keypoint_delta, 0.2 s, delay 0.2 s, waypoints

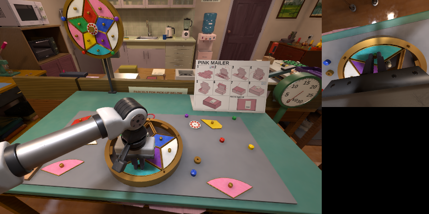R -74 421 255, 0 100 0, -100 0 4, 11. Base. Head 4 35. Camera 1342, 0 57 82, 100 0 0

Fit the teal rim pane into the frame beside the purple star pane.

R500501500513500499487500501 B499500500
